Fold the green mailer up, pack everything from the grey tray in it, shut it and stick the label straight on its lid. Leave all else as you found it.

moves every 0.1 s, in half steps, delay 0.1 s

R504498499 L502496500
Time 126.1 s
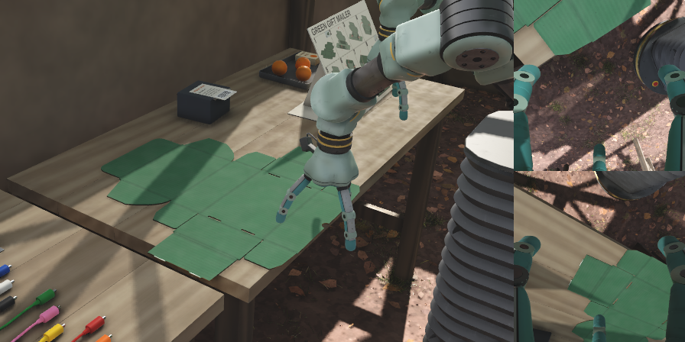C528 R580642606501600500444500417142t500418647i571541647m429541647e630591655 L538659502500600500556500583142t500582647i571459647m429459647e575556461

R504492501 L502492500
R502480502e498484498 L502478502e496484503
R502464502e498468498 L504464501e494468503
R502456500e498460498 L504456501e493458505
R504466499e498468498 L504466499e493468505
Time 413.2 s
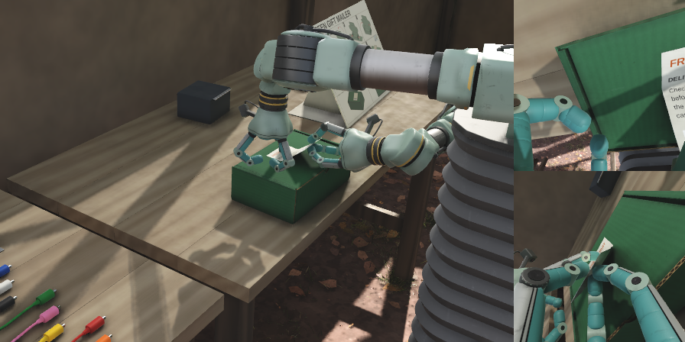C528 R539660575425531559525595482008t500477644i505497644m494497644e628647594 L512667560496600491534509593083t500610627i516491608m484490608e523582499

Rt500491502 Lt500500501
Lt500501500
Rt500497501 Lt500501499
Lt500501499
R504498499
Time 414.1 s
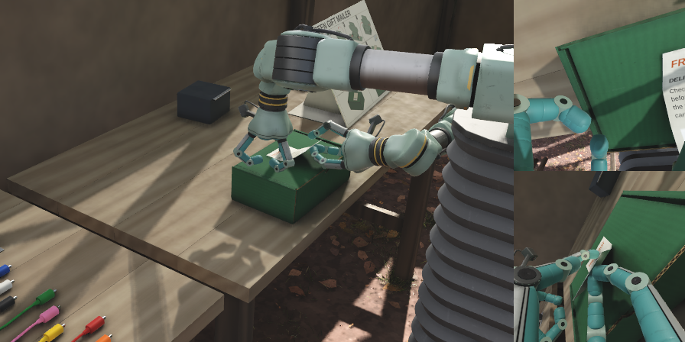C528 R541660574425531559525595482015t500466647i505497644m494497644e629648594 L512667559496600491534510593084t500612626i516491608m484490608e523583499

R566484483498492501500
R579480505500484500500e559490556 L502496499
R589476533500476500500e573462600 L505484497
R587476547500472500500 L513470494
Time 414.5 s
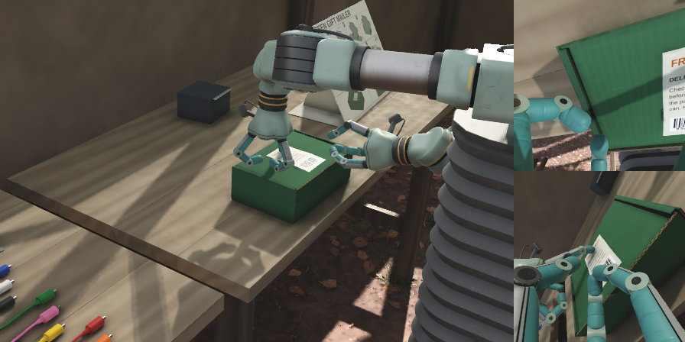C528 R552658572422531554526595483015t500466647i505496644m494497644e637650595 L512667559496600491534510593084t500612626i516491608m484490608e523582499

R561482538500480500500 L529470482t500500501
R533488519 L541482471t500501500
R510496503500496500500 L540500470
R500496497 L527512476t500500499
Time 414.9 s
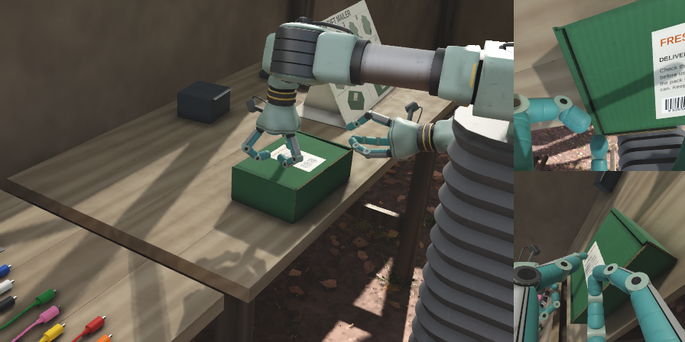C528 R562655578416531545528595486015t500466647i505496644m494497644e647643610 L517663557496599491534510593084t500612627i516491608m484490608e522579496

L517520486
L509522491
L505514497
L503504498
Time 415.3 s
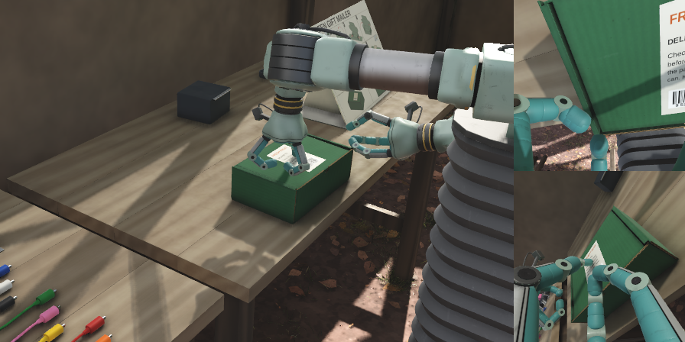C528 R561655578416531545528595486015t500466647i505496644m494497644e647642611 L519667554496599491534510593084t500611626i516491608m484490608e521581494

L507484495
L515470490t500501500
L529470479
L543482470
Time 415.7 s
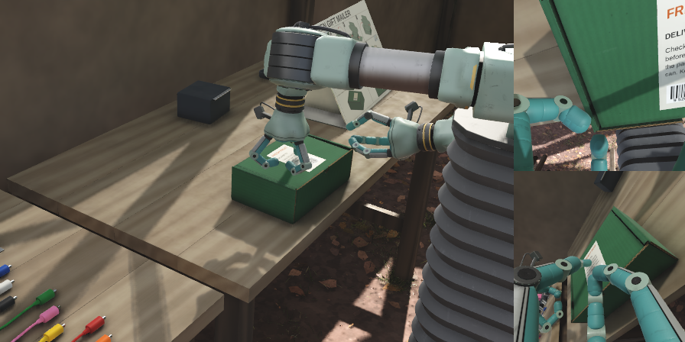C528 R561655578416531545528595486015t500466647i505496644m494497644e647642611 L521665553496599491534510593084t500612626i516491608m484490608e520580494

L540498470
L528512478t500499500
L516520488
L510524493
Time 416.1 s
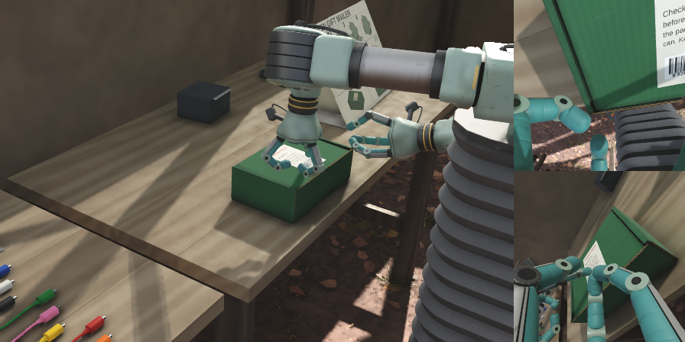C528 R562655578416531545528595486015t500466647i505496644m494497644e647642611 L527665549496599491534510593084t500612626i516491608m484490608e519578490

L505516497
R502498499 L502504499
L500478500
L500458500t500501500
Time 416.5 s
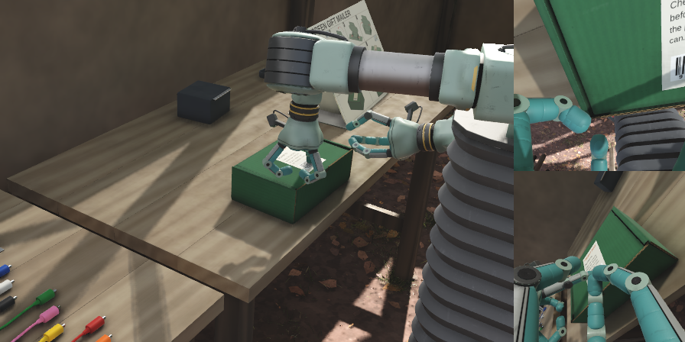C528 R561655578416531545528595486015t500466647i505496644m494497644e647642611 L527667549496599491534510593084t500611626i516491608m484490608e519581490

L500458500
hold
hold
Lt500499500
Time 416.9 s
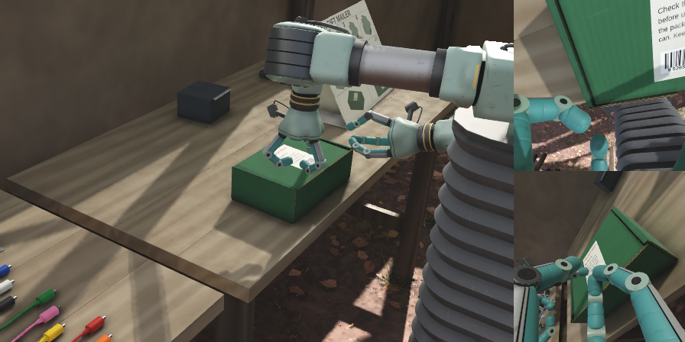C528 R562655578416531545528595486015t500466647i505496644m494497644e648642611 L527662549496599491534510593084t500612626i516491608m484490608e519577490

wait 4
R500498497
hold
hold
R514490524501488502500t500505500i516513502m483514502 L479486466502502499500
R527484549501476502500t500496500i526518502m474518502 L457474432
R539478573501468502500t500488500i531521503m469521503 L440464408504502499500
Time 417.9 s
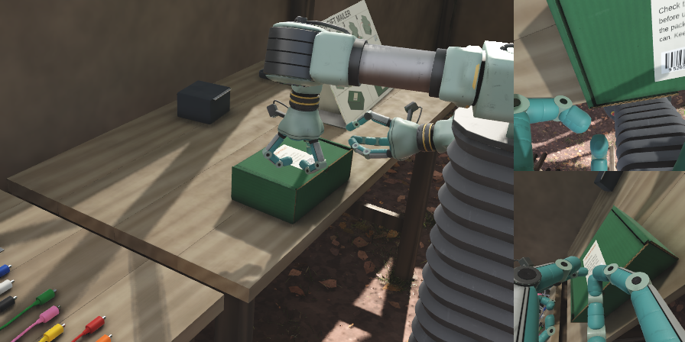C528 R562655578415531543528595486014t500467647i506498644m493499644e648641612 L526662548496599491535510593084t500611626i516491608m484490608e519577489

R542478573500466500500t500487500i525517501m476516501 L441464402504504499500
R541478576499466498500i514511500m487510500 L438464402504504499500
R541478576500466500500m495505500 L438464402503504498500
R541478576500464500500i502502500 L438464402503504498500
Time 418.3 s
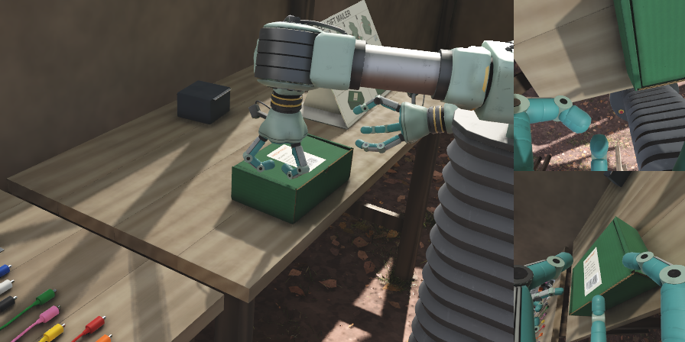C528 R568652591408530526529595492070t500456647i537520647m462521647e662620631 L516656532497600493537507593084t500611626i516491608m484490608e515572470

R540478574500464500500 L439464403503504498500
R540478574499464498500 L441464402503502498500
R538482568499466498500 L443466408503502498500
R529488548499476498500 L460476433
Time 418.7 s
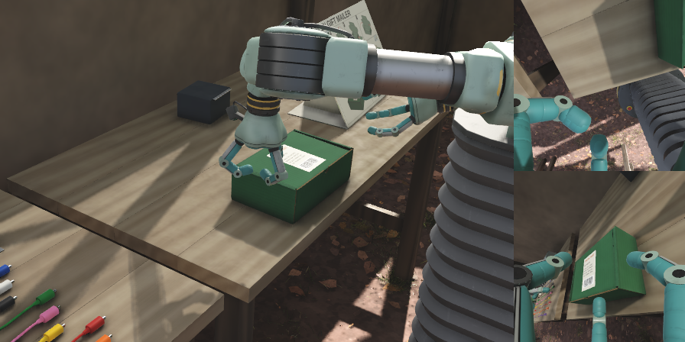C528 R574648604405530507530595499074t500455647i539522647m461522647e682600638 L505650515498600496539505592084t500611626i516491608m484490608e516568451

hold
hold
hold
hold
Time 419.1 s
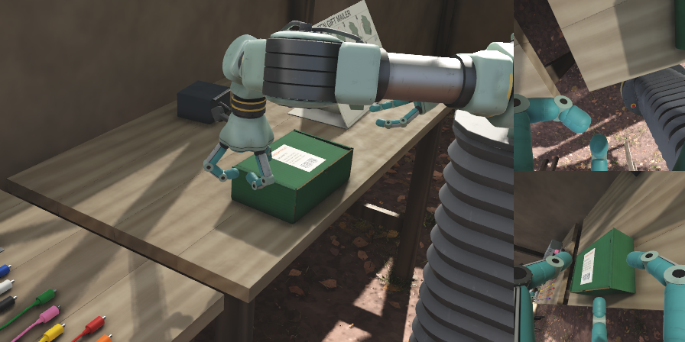C528 R578647610405531497531595501074t500455647i539522647m461522647e690594638 L500647507499600497539503592084t500611626i516491608m484490608e517566443

hold
hold
hold
R502498496e492496503
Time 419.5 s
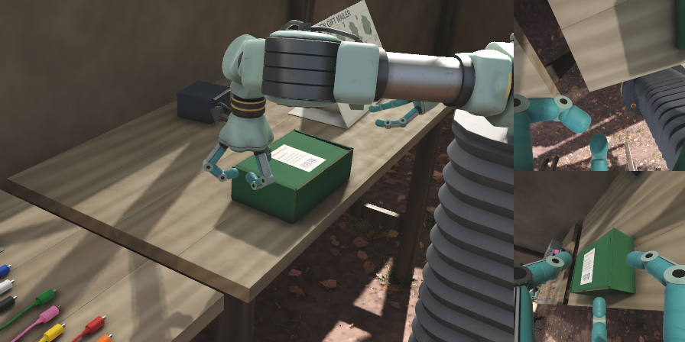C528 R578647610405531497531595501074t500455647i539522647m461522647e690594638 L500647507499600497539504592084t500611626i516491608m484490608e517566443

R502498496
hold
hold
hold
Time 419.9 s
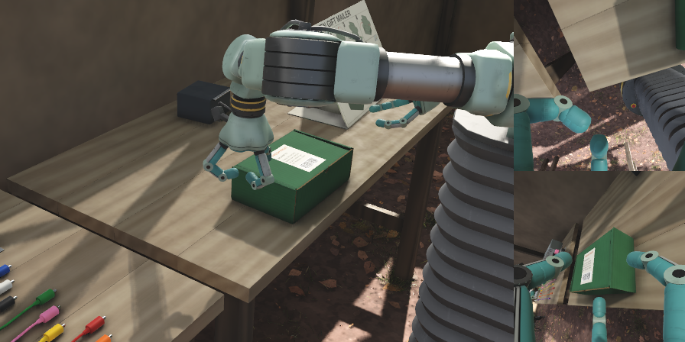C528 R578647610405531497531595501074t500455647i539522647m461522647e690594638 L500647507499600497539504592084t500611626i516491608m484490608e517566443

hold
hold
hold
hold
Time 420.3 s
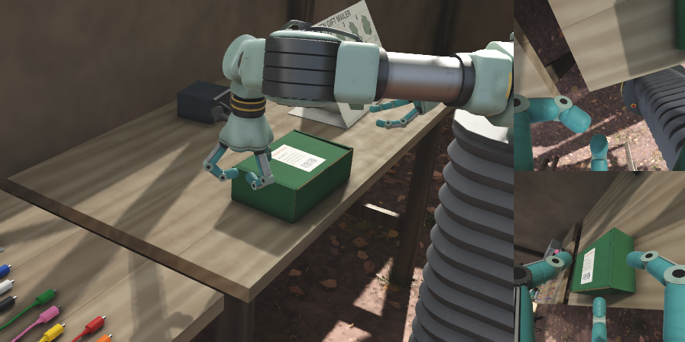C528 R578647610405531497531595501074t500455647i539522647m461522647e690594638 L500647507499600497539504592084t500611626i516491608m484490608e517566443

hold
hold
hold
hold
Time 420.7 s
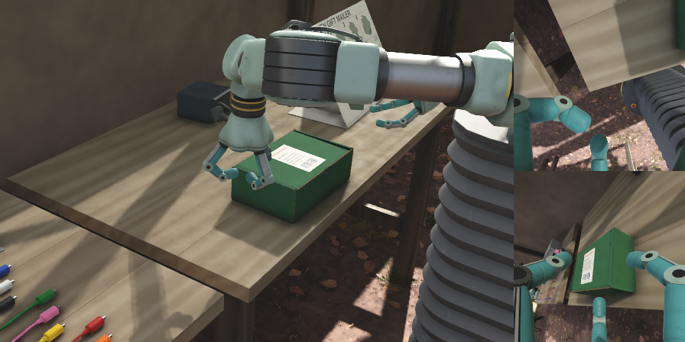C528 R578647610405531497531595501074t500455647i539522647m461522647e690594638 L500647507499600497539504592084t500611626i516491608m484490608e517566443

done
